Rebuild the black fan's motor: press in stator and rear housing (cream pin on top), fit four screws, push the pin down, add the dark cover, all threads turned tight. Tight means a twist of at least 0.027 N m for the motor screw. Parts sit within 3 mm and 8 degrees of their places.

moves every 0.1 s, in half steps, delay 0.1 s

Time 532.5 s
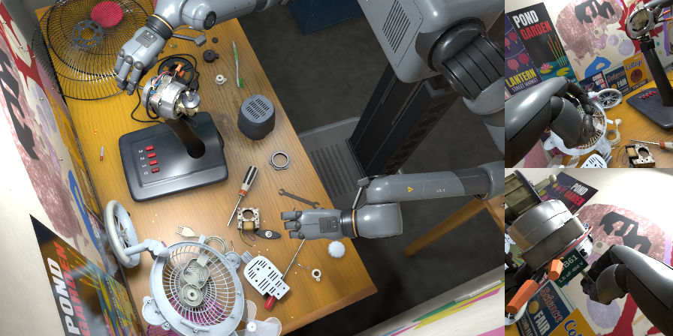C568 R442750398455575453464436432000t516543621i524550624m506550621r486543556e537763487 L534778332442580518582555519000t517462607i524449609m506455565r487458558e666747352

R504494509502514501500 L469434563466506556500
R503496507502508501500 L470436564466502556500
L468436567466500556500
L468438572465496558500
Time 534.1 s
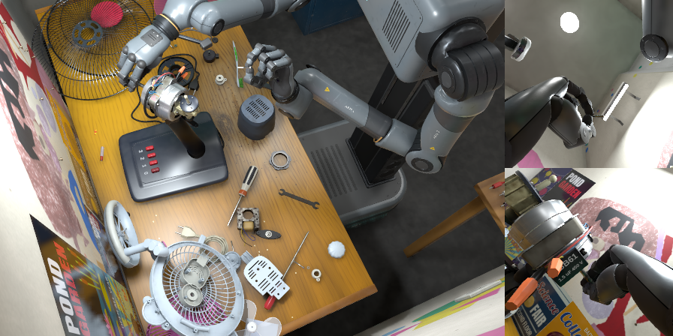C568 R443750399451576457459436434000t516543621i524550624m506549621r486543556e540765484 L508715397438444445472581449000t517462607i524449609m506455565r487458558e611775378

L490458543508468510500e433492537
L496478521505484503500e468494518
hold
hold
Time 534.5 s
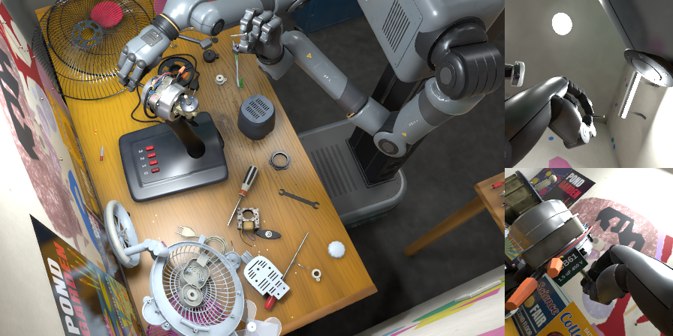C568 R443750399451576457459436434000t516543621i524550624m506549621r486543556e540765484 L507707404454443431476582448000t517462607i524449609m506455565r487458558e602774383

hold
hold
L500502500
R500494500e493504500 L502508501e500508500
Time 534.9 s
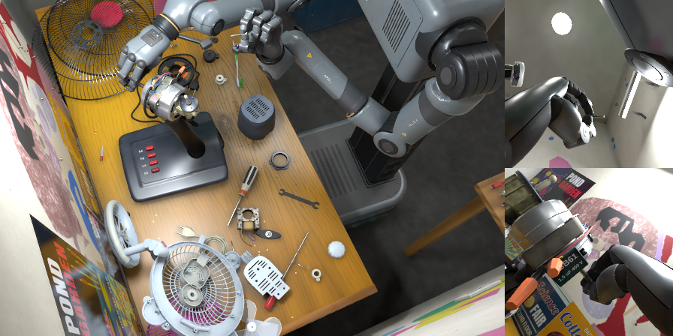C568 R443750399451576457459436434000t516543621i524550624m506549621r486543556e540765485 L507708404454443432476582448000t517462607i524449609m506455565r487458558e602774383

Re491508499 L502512501e500514500
Re489512498 L500516500e500518500
Re489514498 L500520500e498522499
Re488518497 L502524501e500526500
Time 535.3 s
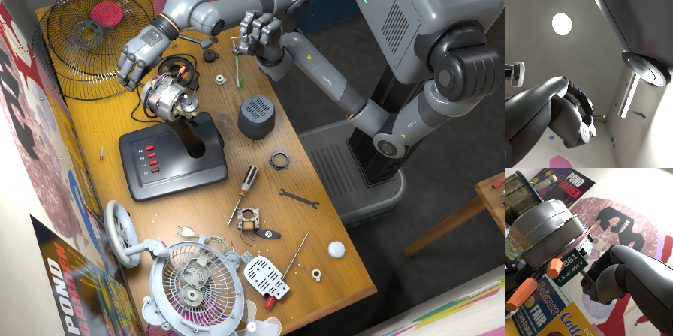C568 R442750399451576457459436434000t516543621i524550624m506549621r486543556e539767484 L507711404454443432476582448000t517462607i524449609m506455565r487458558e602778383

Re486520496 L502528501e499530502
Re483522497 L500532500e499532502
Re482524496 L499534502e497536501
Re480526495 L501536503e498538499
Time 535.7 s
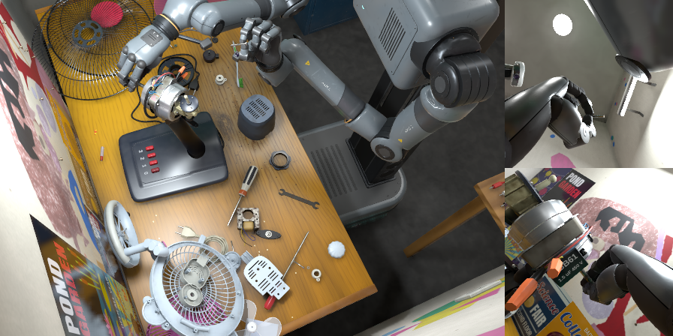C568 R442750399451576457459436434000t516543621i524550624m506549621r486543556e536773484 L507717404454443432476582448000t517462607i524449609m506455565r487458558e602785383

Re480526495 L502540501e500542500
Re478526494 L501542498e500542500
Re479526492 L500544500e500542500
Re479524492 L500544500e500542500
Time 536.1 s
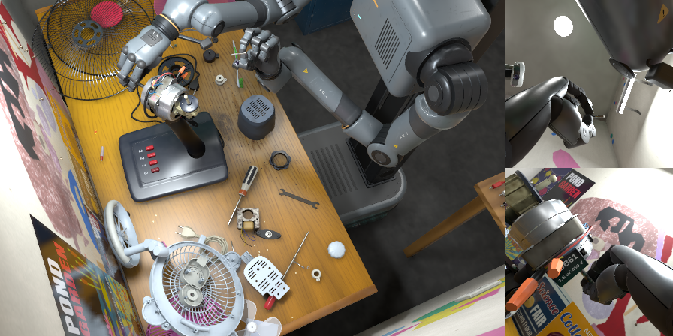C568 R442750399451576457459436435000t516543621i524550624m506549621r486543556e532779482 L507726404454443432476582448000t517462607i524449609m506455565r487458558e602794383

Re478524494 L502544501e500542500
Re478522494 L502544501e500542500
Re478522494 L502542501e500542500
R501494503e478522494 L500542500e499542502
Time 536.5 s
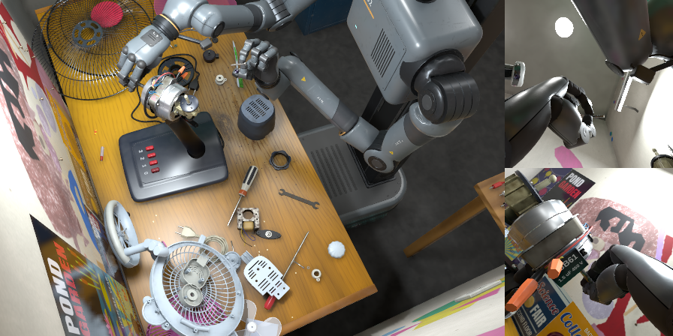C568 R442750399451576457459436435000t516543621i524550624m506549621r486543556e528784481 L507736404454443432476582448000t517462607i524449609m506455565r487458558e602803382

Re479520492 L500540500e499542502
Re479520492 L502538501e499540502
Re479518492 L502534501e497540501
Re481516493 L501532503e497538501
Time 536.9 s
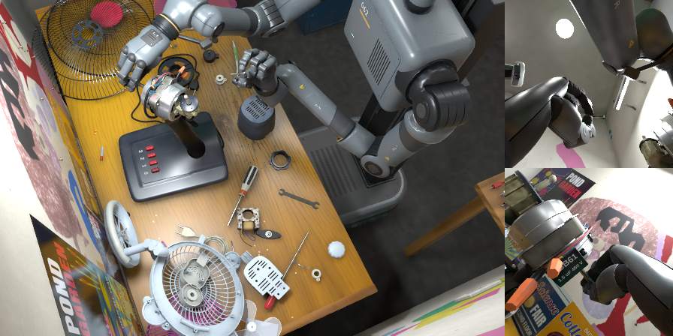C568 R442750399451576457459436434000t516543621i524550624m506549621r486543556e524789479 L507745404454443432476582448000t517462607i524449609m506455565r487458558e602812383

R502496501e483512494 L502528501e497532501
Re486508496 L502524501e500524500
Re489506495 L502520501e500520500
L502516501e500516500
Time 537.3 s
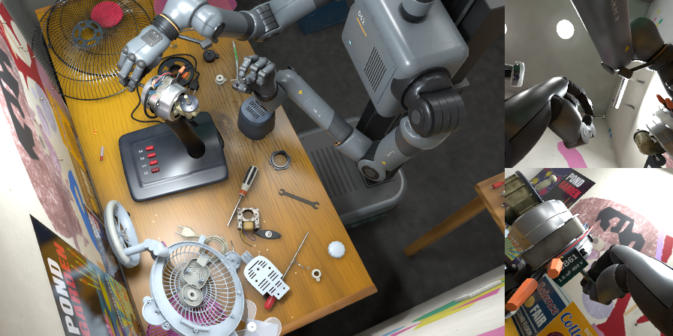C568 R442750399451576457459436434000t516543621i524550624m506549621r486543556e521792478 L507751404454443432476582448000t517462607i524449609m506455565r487458558e602818383

L502510501e500512500
L500506500e500506500
hold
L502500501
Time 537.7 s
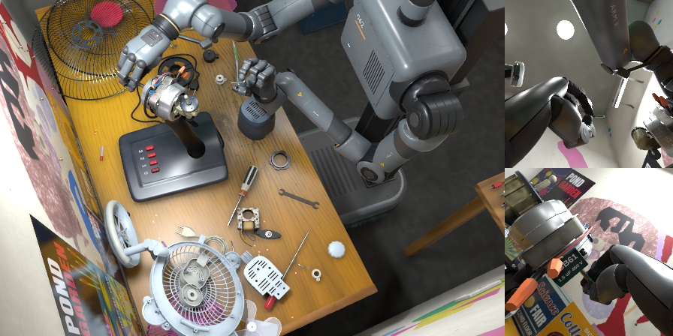C568 R442750399451576457459436434000t516543621i524550624m506549621r486543556e521793478 L506753404454443432476582448000t517462607i524449609m506455565r487458558e602819383

hold
hold
R498498499500496500500 L477500495e471494482
R498498496500492500500 L454500491500498500500e440486464
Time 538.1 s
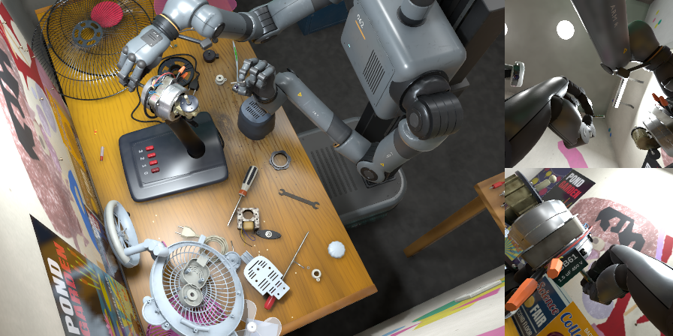C568 R442750399451576457459436434000t516543621i524550624m506549621r486543556e521792478 L506753404454443432476582448000t517462607i524449609m506455565r487458558e600819381

R496498495498488499500 L442500488e428478456
R497498493498488499500 L442498488498496499500e432474458
R498498496498488499500 L449496488e439472465
R498496496498490499500 L456494487e449474472
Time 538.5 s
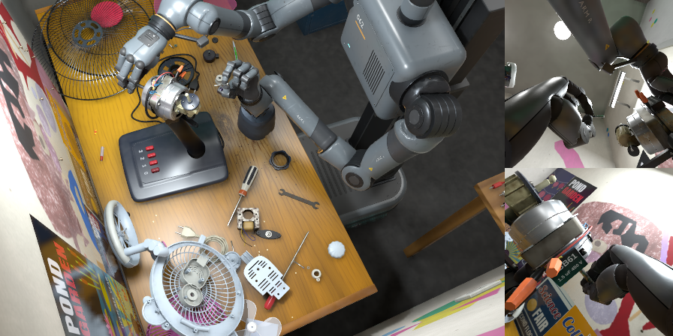C568 R442750398455575452464436432000t516543621i524550624m506549621r486543556e519791479 L494753401456443431477582447000t517462607i524449609m506455565r487458558e585814373

L463490484e458474472
L468488480e462474470
L471486478e466474468
L474486482500500500500e470474472
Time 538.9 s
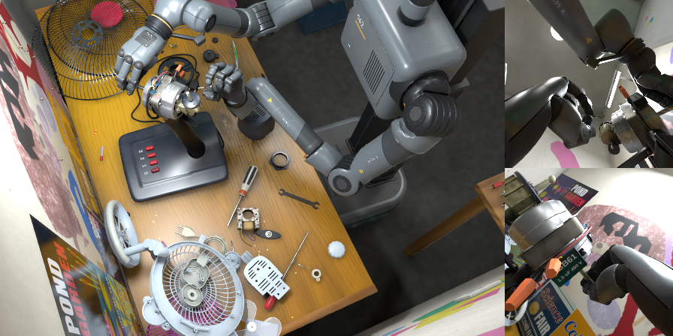C568 R442750397457575450466435431000t516543621i524550624m506549621r486543556e519791479 L486751398456443431477582447000t517462607i524449609m506455565r487458558e576808366

L486490489e482484484
Le494494494
hold
hold
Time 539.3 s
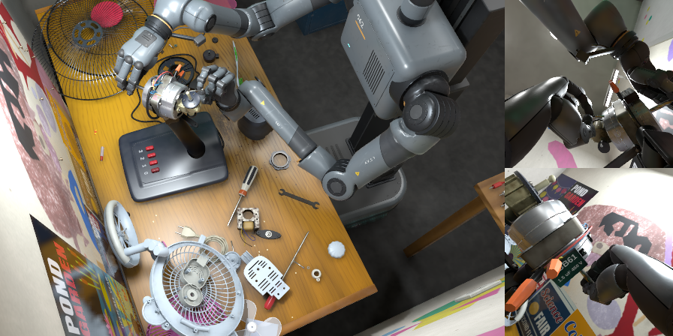C568 R442750397457575450466435431000t516543621i524550624m506549621r486543556e519791479 L483749395456443431477581447000t517462607i524449609m506455565r487458558e574806364

hold
hold
L501500503
L502500504
hold
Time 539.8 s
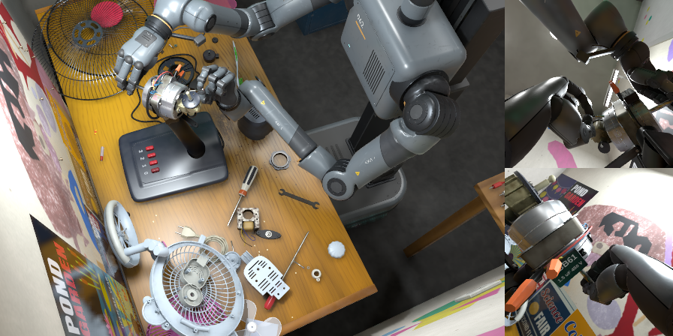C568 R442750397457575450466435431000t516543621i524550624m506549621r486543556e519791479 L483749396456443431477582447000t517462607i524449609m506455565r487458558e574806364

hold
hold
L494494494501502503500
L488490486
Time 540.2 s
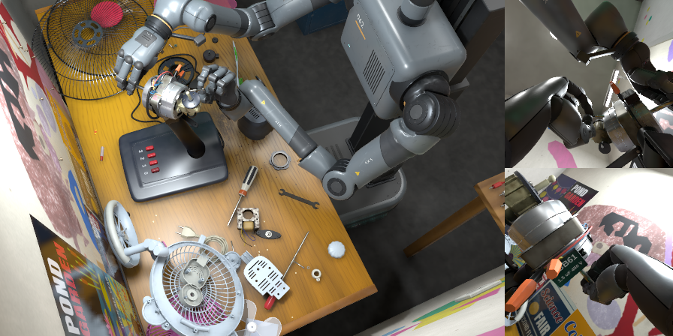C568 R442750397457575450466435431000t516543621i524550624m506549621r486543556e519791479 L482749395456442431476582447000t517462607i524449609m506455565r487458558e574806364

L485490486
L487494490
L493496496
hold
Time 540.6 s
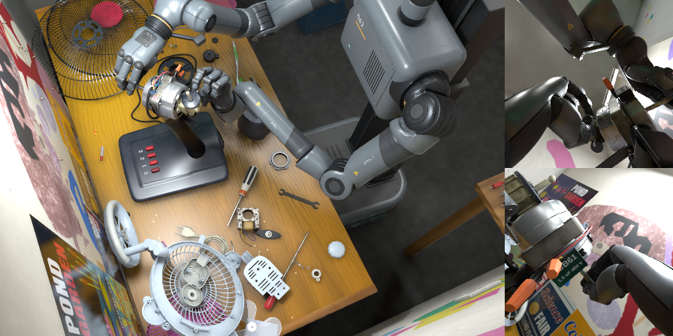C568 R442750397457575450466435431000t516543621i524550624m506549621r486543556e519791479 L480747393456442431476581447000t517462607i524449609m506455565r487458558e572804364

hold
L497500501500502500500
L493502500
L491502499
